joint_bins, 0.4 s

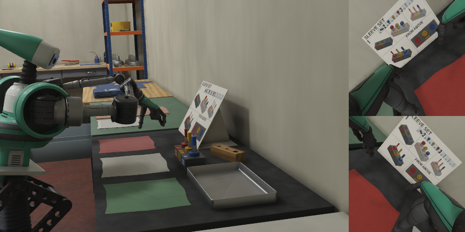R joints 95 10 -76 77 44 -91 74, 632 27 108, -1 0 -100, 98 -21 0, 95, tips 15 -8 124, 24 102 126, 7 102 125, -10 40 66, -22 39 60. L joints 103 44 -85 72 88 -58 2, 693 216 116, -1 0 -100, -90 44 1, 95, tips 15 8 124, 21 -101 126, 4 -102 125, -12 -102 122, -27 -98 106. Torso joints 172. Base. Camera -357 -1695 526, 54 82 -19, 83 -55 -5

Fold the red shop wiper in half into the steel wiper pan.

128 128 128 127 128 129 127 253 128 128 128 128 128 128 128 128 128 128 128 128 128 128 128 128 126 128 126 128 128 127 252 128 128 128 128 128 128 128 128 128 128 128 128 128 128 128 128 77 170 119
